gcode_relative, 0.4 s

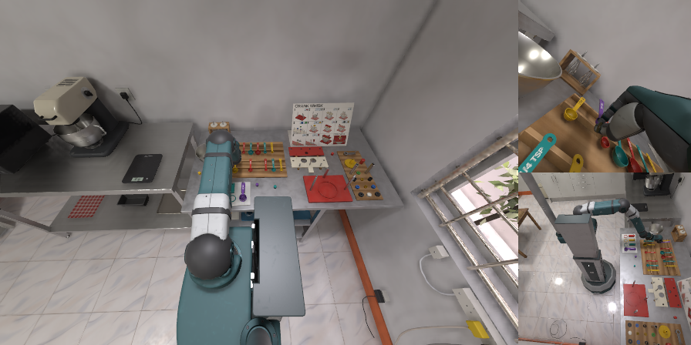R 96 -729 70, 2 -42 -91, 1 -91 42, 0, tips 16 41 124, 17 53 125, 6 44 67. Base. Head -90 53. Camera -60 98 922, 0 -60 -80, -100 0 0

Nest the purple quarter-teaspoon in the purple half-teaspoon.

G91 G1 X-9.8 Y87.6 Z10.7 A0.5 B0.0 C-0.8 S0.0
